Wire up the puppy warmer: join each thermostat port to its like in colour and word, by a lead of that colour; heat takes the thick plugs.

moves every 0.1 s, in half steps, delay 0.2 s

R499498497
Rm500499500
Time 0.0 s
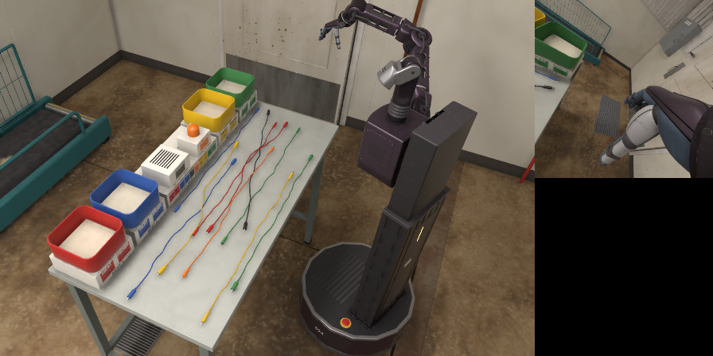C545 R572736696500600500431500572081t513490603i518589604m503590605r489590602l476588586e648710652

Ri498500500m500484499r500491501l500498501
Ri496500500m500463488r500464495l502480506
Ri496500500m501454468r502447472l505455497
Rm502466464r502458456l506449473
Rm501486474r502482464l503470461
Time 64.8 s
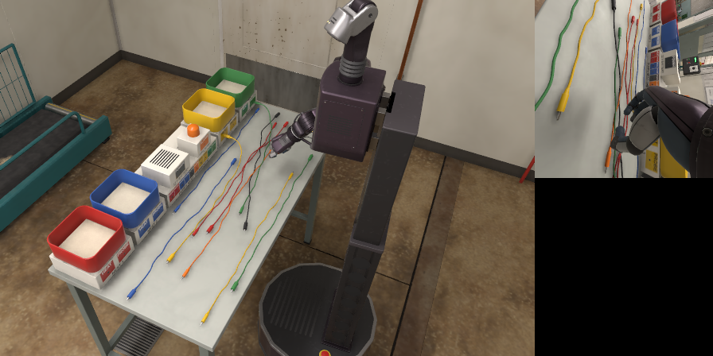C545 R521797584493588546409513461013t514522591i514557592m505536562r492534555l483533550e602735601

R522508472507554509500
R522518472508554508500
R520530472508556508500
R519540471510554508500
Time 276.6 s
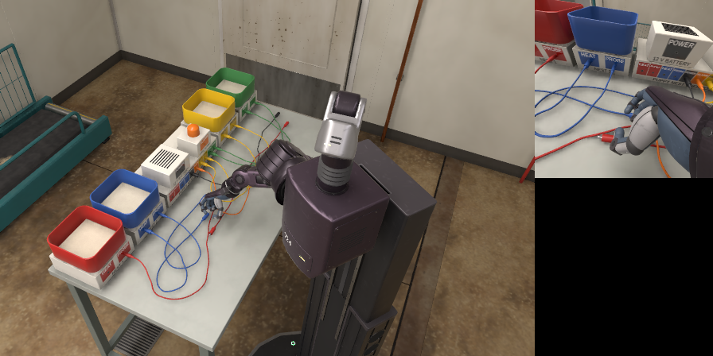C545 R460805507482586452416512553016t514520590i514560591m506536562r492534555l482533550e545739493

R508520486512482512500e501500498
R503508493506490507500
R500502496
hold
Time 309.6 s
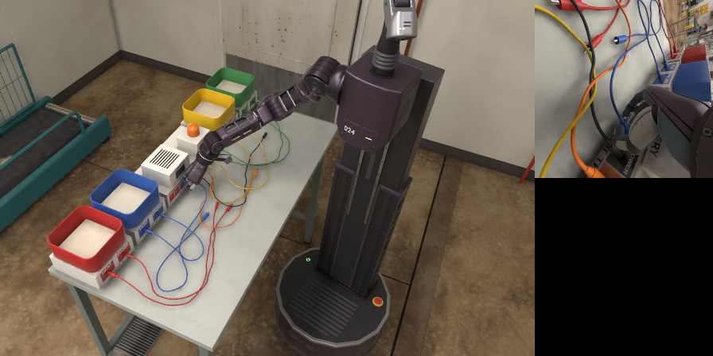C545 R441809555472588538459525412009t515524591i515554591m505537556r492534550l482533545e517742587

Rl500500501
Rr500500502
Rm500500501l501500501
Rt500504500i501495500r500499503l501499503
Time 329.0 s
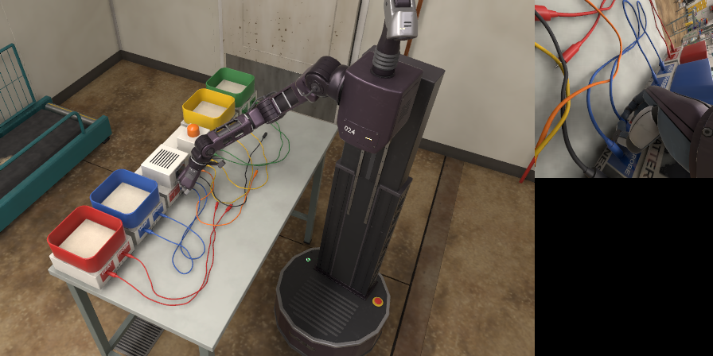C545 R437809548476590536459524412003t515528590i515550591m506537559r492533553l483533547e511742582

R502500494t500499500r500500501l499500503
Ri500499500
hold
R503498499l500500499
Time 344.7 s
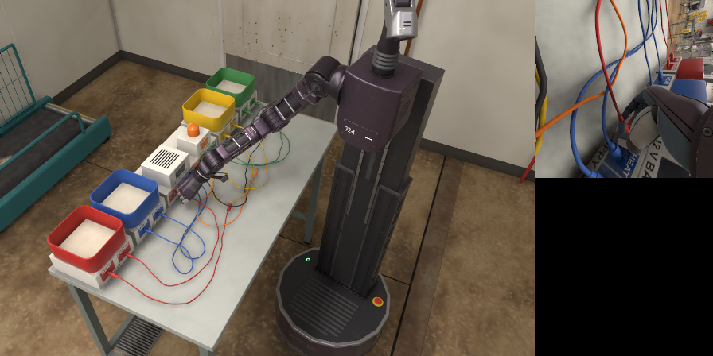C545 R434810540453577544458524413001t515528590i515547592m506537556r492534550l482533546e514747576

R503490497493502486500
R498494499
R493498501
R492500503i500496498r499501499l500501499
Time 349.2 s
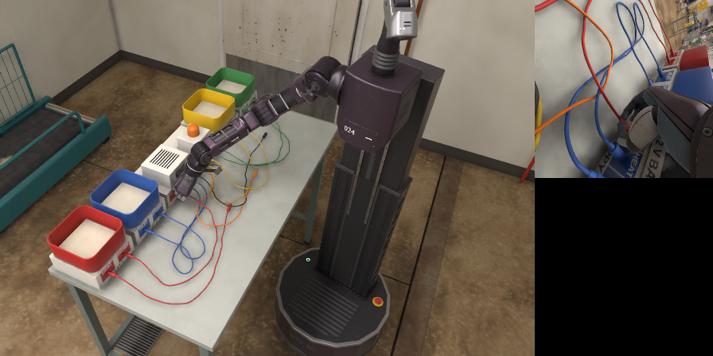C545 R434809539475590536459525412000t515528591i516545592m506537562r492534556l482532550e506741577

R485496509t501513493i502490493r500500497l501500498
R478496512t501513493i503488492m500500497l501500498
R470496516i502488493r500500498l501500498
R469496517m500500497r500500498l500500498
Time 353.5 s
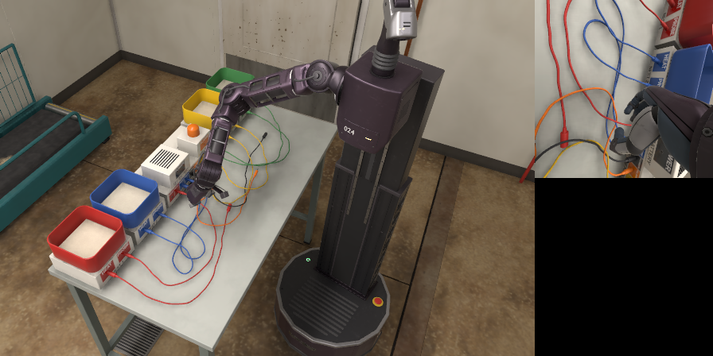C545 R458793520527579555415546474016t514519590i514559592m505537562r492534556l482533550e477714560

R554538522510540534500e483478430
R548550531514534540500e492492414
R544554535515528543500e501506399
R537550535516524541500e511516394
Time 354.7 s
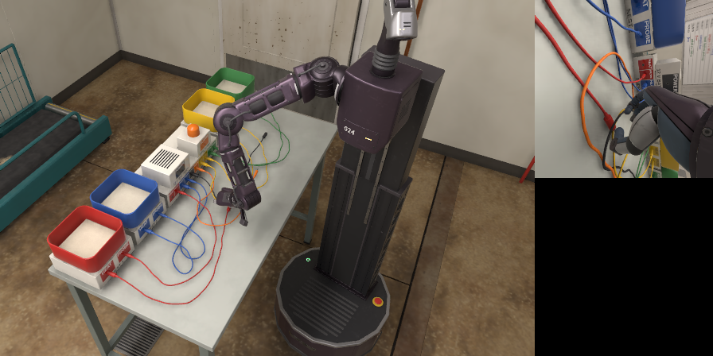C545 R474809529513582556402501522016t514519590i514559592m505537562r492534556l482533550e477713529

R502498501
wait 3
R502516501500498500500t500505500i500495500
R502532501502496501500
R502538501i500495500
R501534498t500502500i500495500
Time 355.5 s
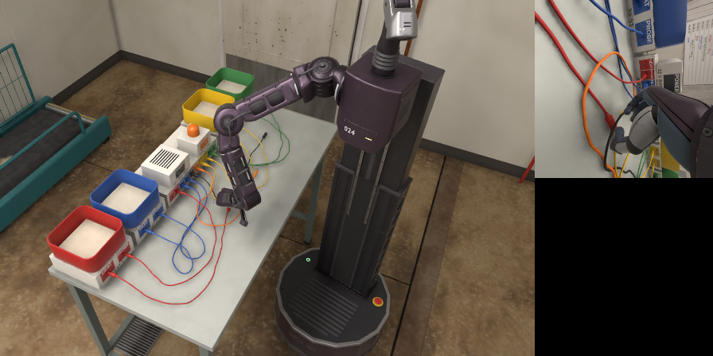C545 R474812530512582556402500521011t514523591i514556592m505537562r492534556l482533550e478715528

R500522500i500495500
R502510501t500502500i501495500
Rt500503500i500495500
Rt500503500
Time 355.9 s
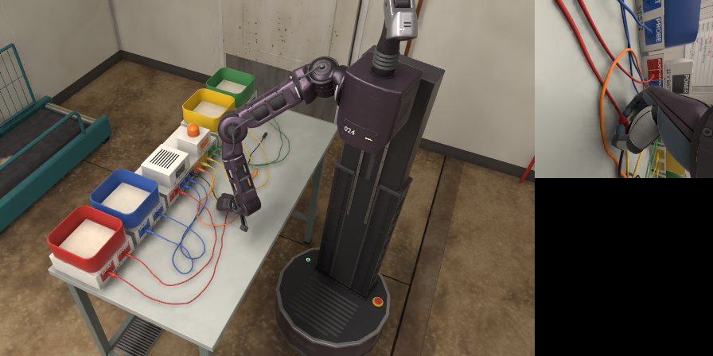C545 R474816530512582557402500520007t514525591i515551592m505537562r492534556l482533550e480719527

Rt500499500i500499500
Rt501503498i501496498m500500499r500500499l500500499
Rt502508496i502492496m500500497r500500497l500500498
Rt502511494i502490494l501500498
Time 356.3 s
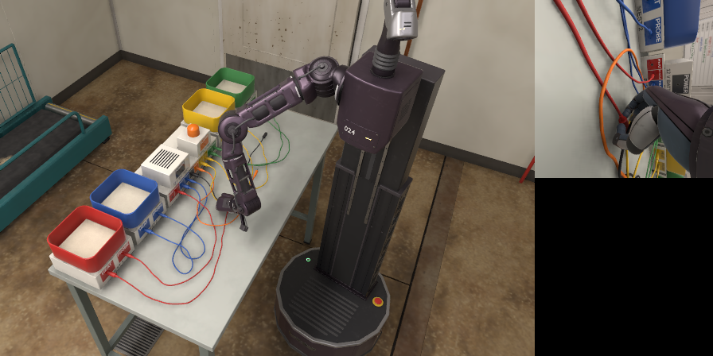C545 R474816530512582557402500521005t514526590i515549591m505537562r492534555l482533550e480719527

Rt501510496m500500497r500500498l501500498
Rt501511496i502489495m500500497r500500498l501500498
Rr500500498l500500498
R504502495t502514493i502486492m500500497r500500498l500500498
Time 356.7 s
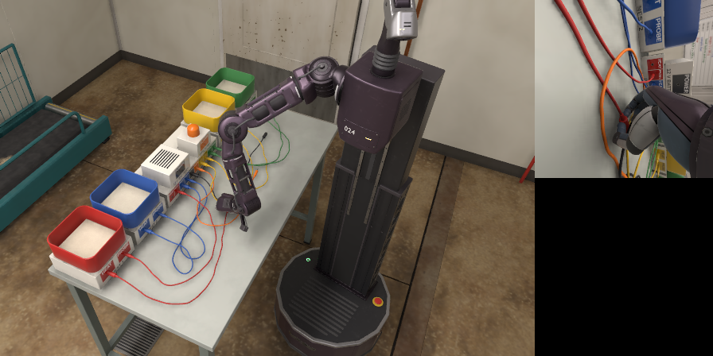C545 R474816530512582557402500521003t515527590i516549591m505537558r492534552l483533547e480719527

R502504490t502515492r500500498l500500498
R499504480i501485491m500500498r500500498
R497500471m500500498r500500498l500501498
R495494465
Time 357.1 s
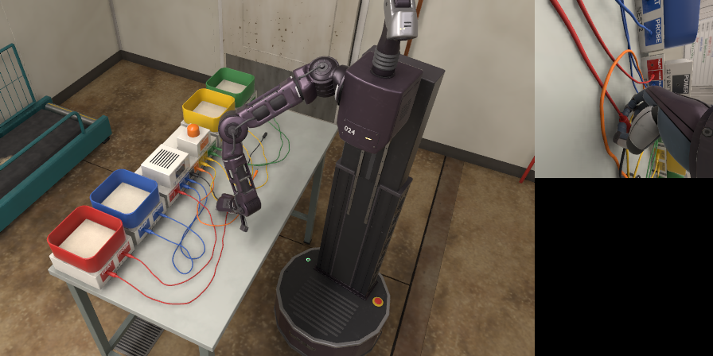C545 R474816528512582557402500520002t514528589i515549591m505537555r492534550l482533545e480719526

R491482464
R489468469500496500500t502513494i503486492m500501499r499501499l500501499
R486456481498490499500t502508497i502491495e482462501
R480450492497480497500t501506498i501493496m500501499e476450512
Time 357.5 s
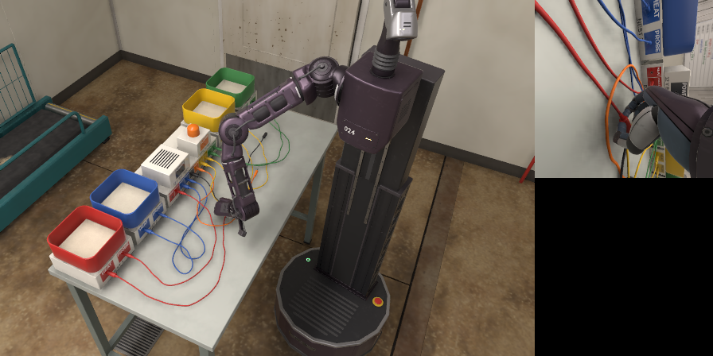C545 R472813522511582557402500520002t514528590i515548591m505537554r492534548l482534543e480718524

R471450503496468494500r500501499e471446527
R463456506497458492500e472446536
R459462511498450490500t501508496i502492495r500501499e474450548
R457472510498446490500t501509495i502490494e479462563
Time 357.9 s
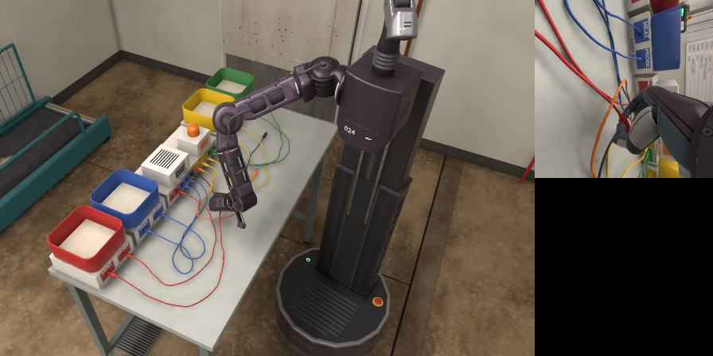C545 R465803522502583556400505496004t515527590i515548592m505538553r492535547l482535543e475707528

R458480513498444488500t501511494i502489493e483474582
R458488513498444488500t502513494i503487492e489484589
R456494512498442488500t502514493i502486491e496488589
R454500511500442489500t502515493i501485490e501494581
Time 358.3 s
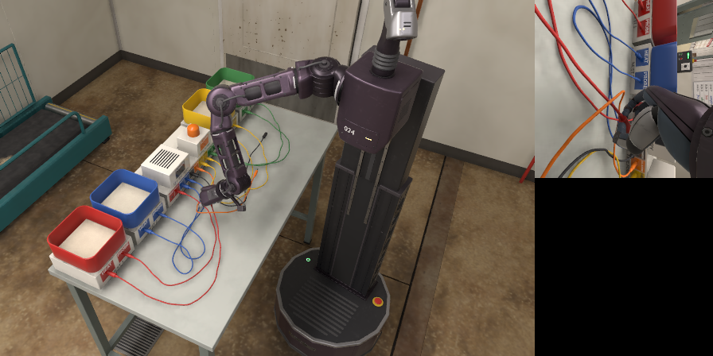C545 R457800523489584554408512464003t514528590i518548591m505538553r492536547l482535543e472702542

R453504513500442489500e505494576
R453510513502442490500t502515492e508502564
R455514514504444491500e510506554
R455518514504450491500e510510539
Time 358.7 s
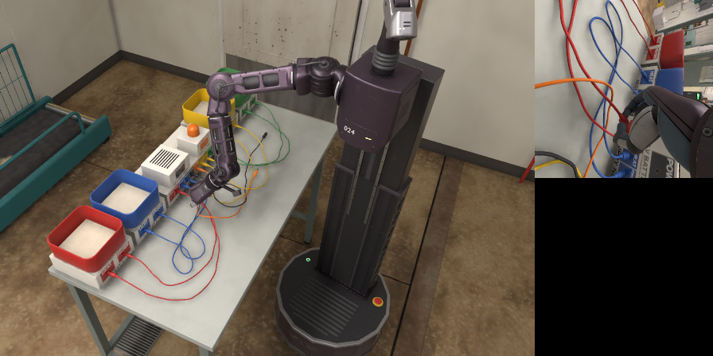C545 R447801526476585547430519431003t514528590i516548591m505538553r492536547l482535543e472701556

R455522514503458493500e508514523
R457526515502468494500e507520509
R462528514501478498500
R471524512500488500500
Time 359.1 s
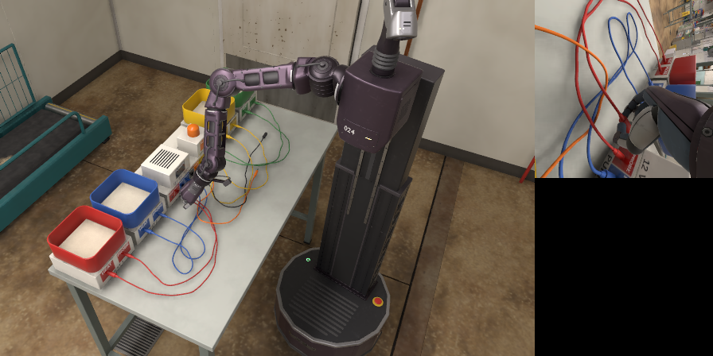C545 R436806529467585541456524414003t514528590i516548591m505538553r492536547l482535543e474703561

R482518508t502513494i503486491
R490510504500498500500t502508497i502490495r500501500
Rt501506498i501492496
hold
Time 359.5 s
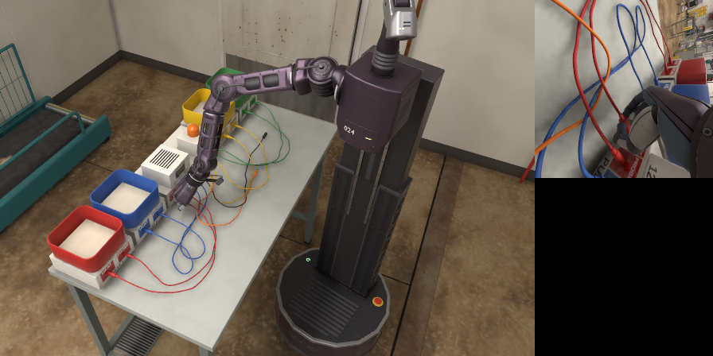C545 R433809530465585539459524412003t515528590i516548592m505538553r492536547l482535543e475707560

hold
hold
R498496504499502497500
R493496506
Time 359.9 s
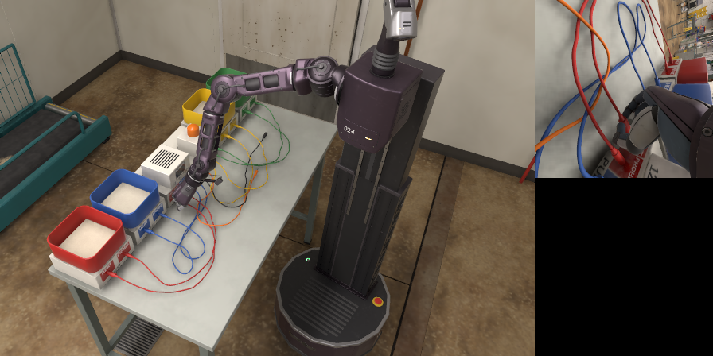C545 R432810530465585539460524412004t515527590i515548592m505538553r492537547l482535543e475707560

R489496506499502497500
R489498506
R490498504
R492498503
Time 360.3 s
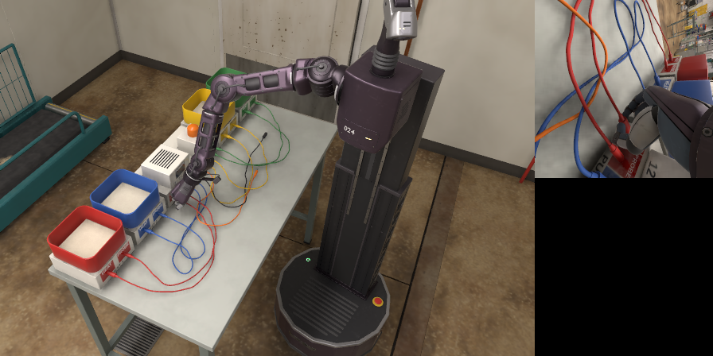C545 R430809532467586539459524412004t515527590i515548592m505538553r492537547l482535543e474707560

R494498504
R494498504
hold
Rt501508497i502492495
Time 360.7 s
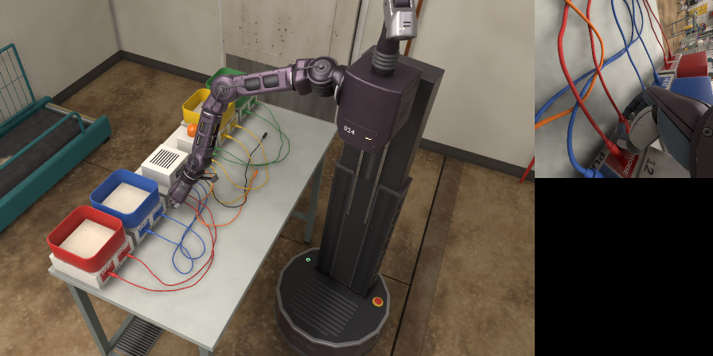C545 R429809532467586539459524412004t515527590i515548592m505538553r492537547l482535543e474707560

Rt501510496i502490494
Rt501511495i502489493
Rt501513494i503487492
R502500501504500506500t502517491i503484488
R504500502509496519500t501515492i502486490
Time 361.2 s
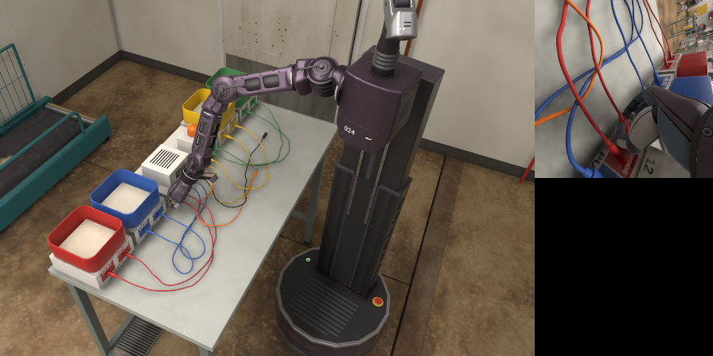C545 R429809533467586539459524412003t515527590i517547591m505538553r492537547l482535543e474707560

R500498506511494522500t502518491i504483488
R491496511t502520489i504482486
R485494515t503522487i505480483
R480494518t503523486i505479482
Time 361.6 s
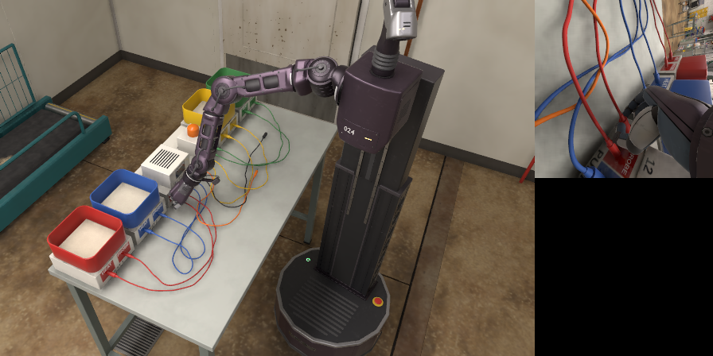C545 R428809533458580542459525412003t515527590i515548592m505538553r492537547l482535543e475709560

R480496518t503522486
R486496514
R489494511
R493496506
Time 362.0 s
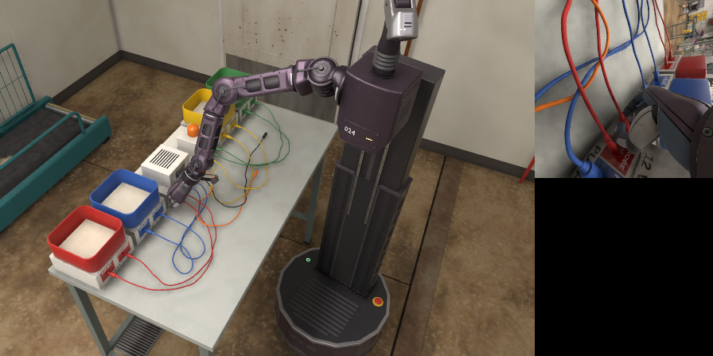C545 R427809534458580542460525412003t516528590i516548592m505538553r492537547l482535543e475709560

hold
R494496504501502503500
R493496506
hold
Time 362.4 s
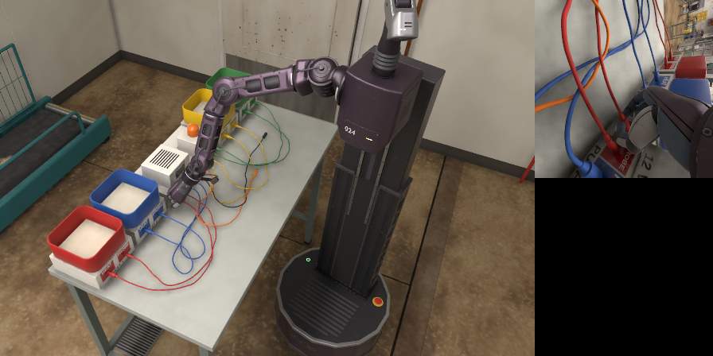C545 R427809534457580542460525412003t516528590i516548592m505538553r492537547l482535543e475709560

hold
R498496504t500512494i502487492
R504496500t500501500i500499500
Rt500498500i500502500
R504498500498502499500t500495500i499504499
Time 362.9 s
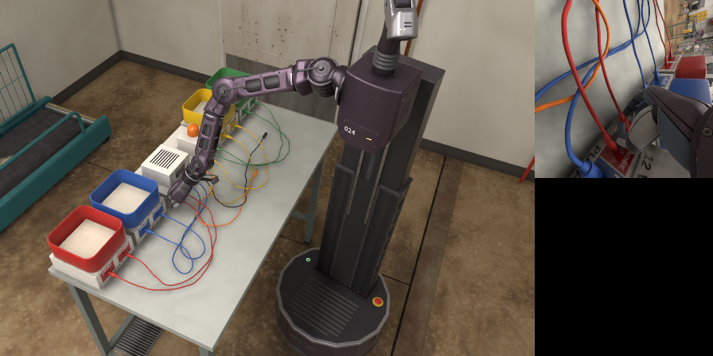C545 R427809534457580542459525412003t516528590i516549592m505538553r492537547l482535543e475709561

R508498497494504489500t500495500i499506499m500499502r500500501l500500501
R511498494489506478500t499496500i499505499m500500505r500498505l501498502
R513498490487508473500t499500500i499503500m500500505r500499503l500499504
R513498490487508473500m500500505r500498505l500499503
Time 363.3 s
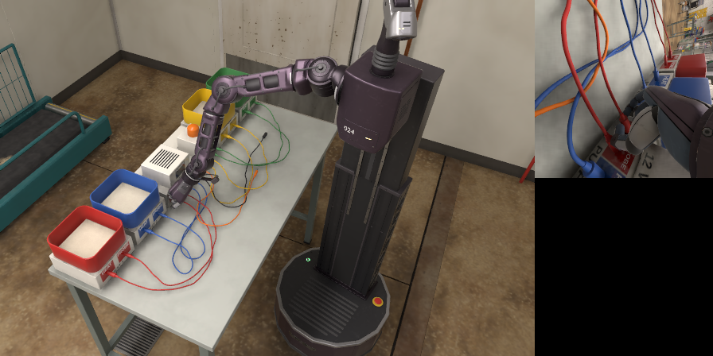C545 R428809534463584541459524412011t515523590i515555591m505537555r492536549l482534544e475708561

R510498491491504481500i500499500m500499504r500500503
R504498495m500499504l500500501
Rr500500502l500500501
Rr500499502l500500501
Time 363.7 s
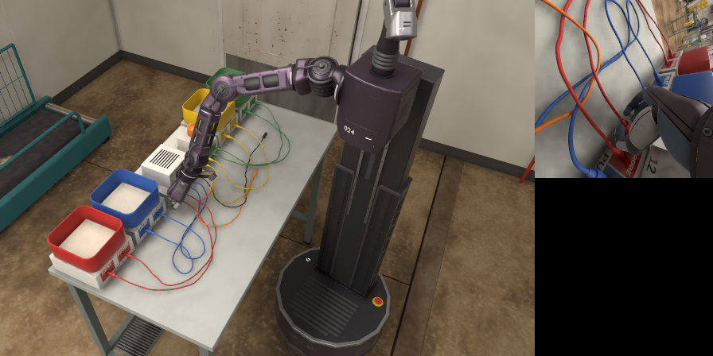C545 R430809532476590536459524412010t515524590i514555591m505537561r492535553l482533547e474706559

Rr500500501l500500501
R503494499t499496500i499504500r500500501l500500501
R507490499l501500501
R510482496l501500502
R516472493i500501500
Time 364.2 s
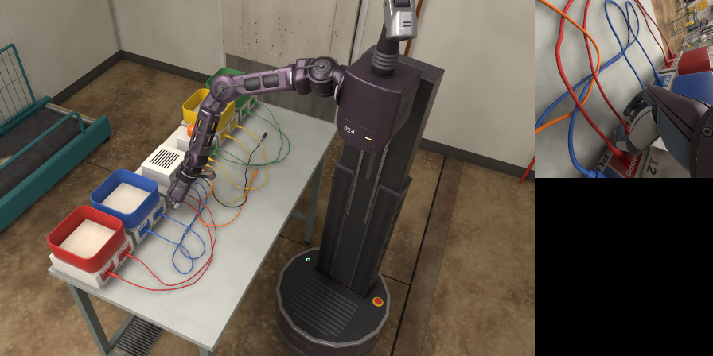C545 R430809532476590536459524412014t514521590i514558591m505537562r492534555l482533549e474705559

R514470493
R512476496
R508484497
R505490498
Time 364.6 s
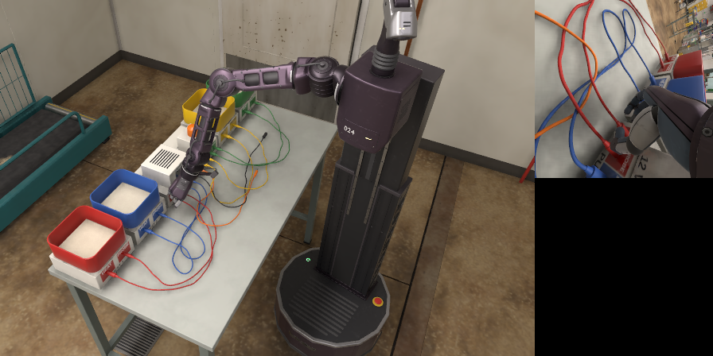C545 R432804531476590536459524412015t514520590i514559591m505537562r492534555l482533550e473700562

hold
Re502504505
hold
hold
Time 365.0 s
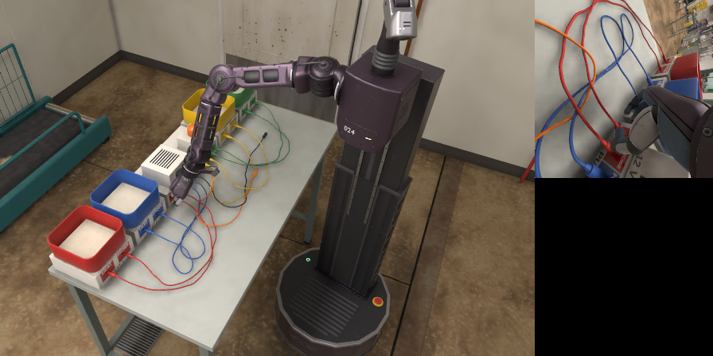C545 R433803531476590536459524412015t514520590i514559591m505537562r492534555l482533550e473700563

hold
hold
Re503508508
Re507514516
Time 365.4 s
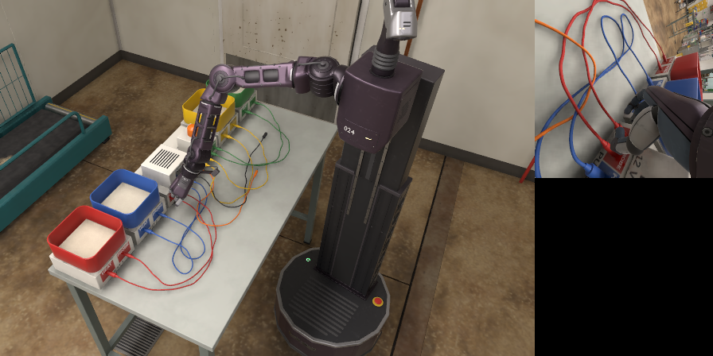C545 R433803531476590536459524412015t514520590i514559591m505537562r492534555l482533550e473700563

Re509520521
Re511518522
Re512518522
Re511518520
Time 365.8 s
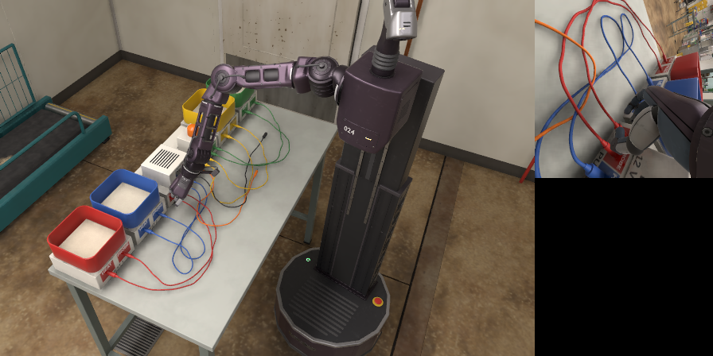C545 R433803531476590536459524412015t514520590i514559591m505537562r492534555l482533550e475703567

Re512518518
Re512520518
Re514520519
Re513522516
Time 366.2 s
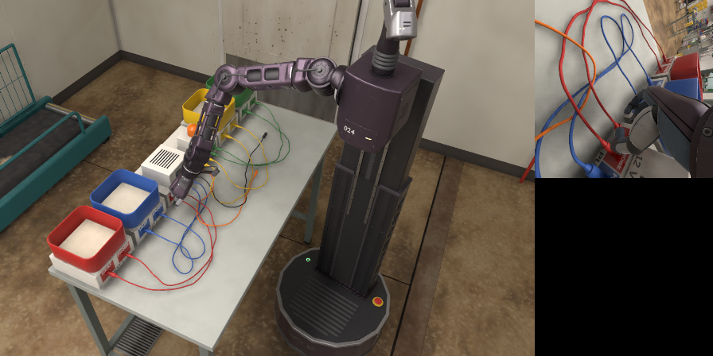C545 R433803531476590536459525412015t514520590i514559591m505537562r492534555l482533550e477706571

Re514520514
Re514522514
Re515524515
Re516528513
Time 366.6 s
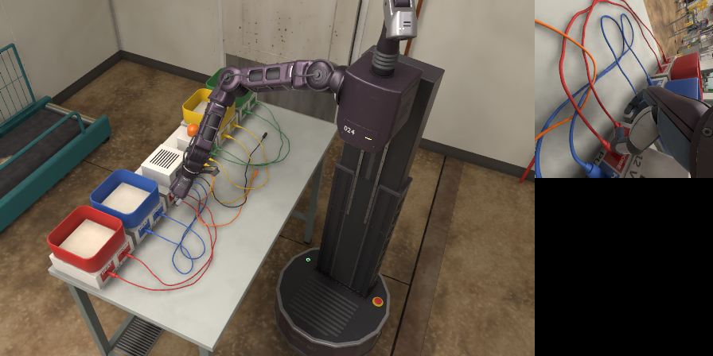C545 R433803531476590536459525412015t514520590i514559591m505537562r492534555l482533550e480710574

R501498498e520528515
Re519526512
hold
hold
